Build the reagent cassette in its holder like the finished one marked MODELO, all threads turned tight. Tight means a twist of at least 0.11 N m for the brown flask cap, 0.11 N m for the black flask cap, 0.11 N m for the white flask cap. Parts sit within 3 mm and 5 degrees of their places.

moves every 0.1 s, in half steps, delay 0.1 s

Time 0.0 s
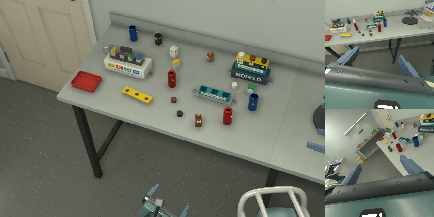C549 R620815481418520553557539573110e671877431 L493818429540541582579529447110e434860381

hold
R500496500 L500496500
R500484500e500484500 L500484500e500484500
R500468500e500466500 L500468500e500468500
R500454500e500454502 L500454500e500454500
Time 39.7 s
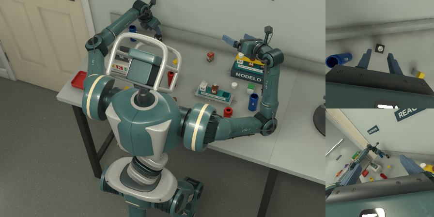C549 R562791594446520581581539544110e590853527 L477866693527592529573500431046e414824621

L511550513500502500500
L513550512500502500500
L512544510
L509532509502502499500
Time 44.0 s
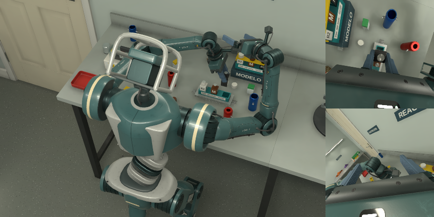C549 R562791594446520581581539544110e590852527 L559857593536592485462500408029e466821607

L503538496
L498518501
hold
hold
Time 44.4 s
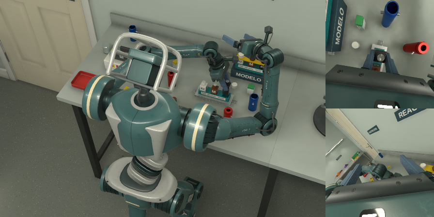C549 R562791594446520581581539544110e590852527 L560866591537592484460500408029e466827607

hold
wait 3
L502510499
L502520499501500502500
L502524499
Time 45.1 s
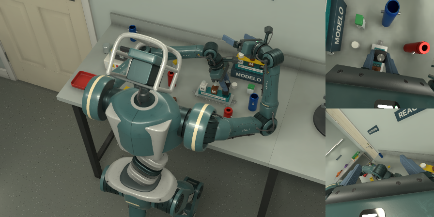C549 R562791594446520581581539544110e590853527 L560868591536592484460500408029e466827607

L502522499
L500524500
L499528503
L501526502
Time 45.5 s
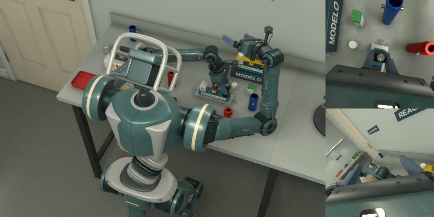C549 R562791594446520581581539544110e590853527 L560873591536592484460500408029e466829606

L501524502
L501516502
L501510502
hold
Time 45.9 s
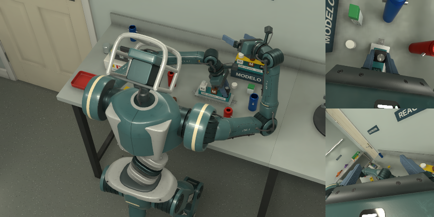C549 R562791594446520581581539544110e590853527 L560877591536592484460500408029e466832606

hold
L501506502500500500511
hold
hold
hold
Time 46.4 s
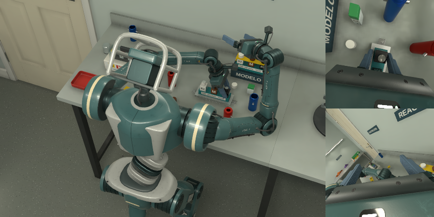C549 R562791594446520581581539544110e590853527 L560878592536592484460500408040e466832606

L499498498
hold
hold
hold
L500478500
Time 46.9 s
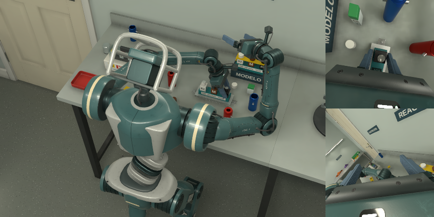C549 R562791594446520581581539544110e590853527 L560878591536592484460500408040e466832606

L498454501500498500500
L487438504499494503500
L469434509500488504500
L440436519497476508500
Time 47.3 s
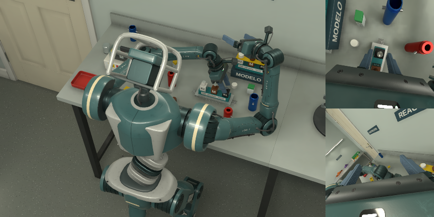C549 R562791594445520581581539544110e590853527 L558867592535592485463499407040e466828607

L411442527496464511500
L394450533497458513500
R496502500499500498460 L390456535497456513500
R483512502497498495460 L388460536496454513500
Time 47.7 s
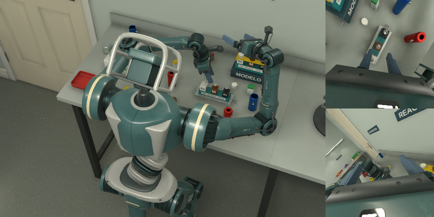C549 R562791594445520581581539545110e590853527 L539855598532595493489496401040e452821615

R464522504495498489460 L386462535497454513500
R434532506492496479460 L387462534498454510500
R408536508488492472464 L386462535498452510500
R391530510486488467500e495462547 L386462535500452509500
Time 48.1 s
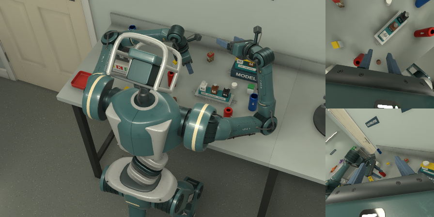C549 R551797595446530579584532545078e590852528 L515846605526597501524495403040e433815621

R386520510486488467500e487446567 L388464536501454506500
R386516510484486468500e479436575 L386464537501452506500
R386520508484484468500e466432580 L384462536501452506500
R388530509484484468500e465438569 L386462537503452505500e401462476
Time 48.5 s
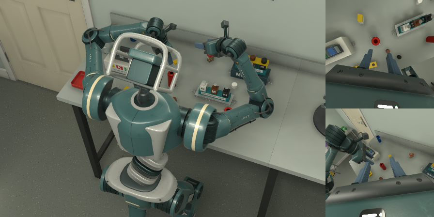C549 R527802597449552569585516551055e587841541 L490838613520598510556497418040e413811621

R392544507485482470500e471440553 L388462536504452503500e400464470
R401558507485482474500 L387462534505452502500e402468460
R407572506485484479500 L387462534505452502500e403476454
R413582505486484480500 L388462536506454499500e416488453
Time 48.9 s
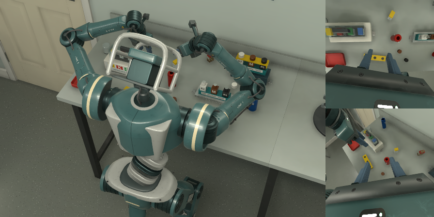C549 R504813598455570556580504560055e580830554 L466830621513597519582500443040e391804614

R421586504488484481500 L391460537506454499500
R424592505489484483500 L394462535507456496500
R428594505487484484500 L403466530507460496500
R430594504487484484500 L427474523505470497500
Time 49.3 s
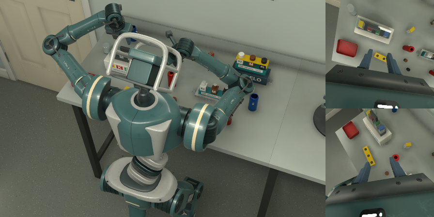C549 R486832599460580544573499569055e569833562 L442822628507596527596500473040e374803604

R430594504488486486500 L452482515504480500500
R431592505487486488500 L477492507503490501500
R433590505487484487500
R432588503487484487500
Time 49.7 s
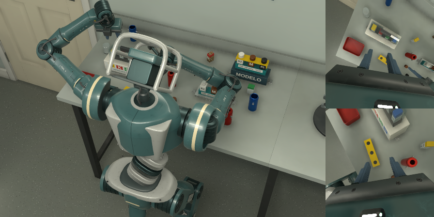C549 R471853600465588531564498577055e557838567 L433818631504595530599500486040e368805599

R434582502489486487500
R441576503491488491500
R454568503492488493500
R474550502
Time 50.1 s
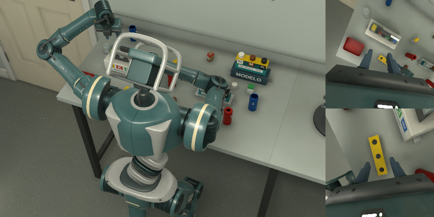C549 R458870601471593520555499583055e544842570 L433818631504595530599500486040e368805599

R491532500497498499500
R500514500
R500504500
R500500500
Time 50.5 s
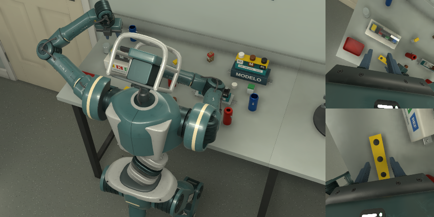C549 R455876601471594518554500584055e541845570 L433818631504595530599500486040e368805599

hold
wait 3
R500512500
R499526503e498522492
R496536504502498499500e496524491
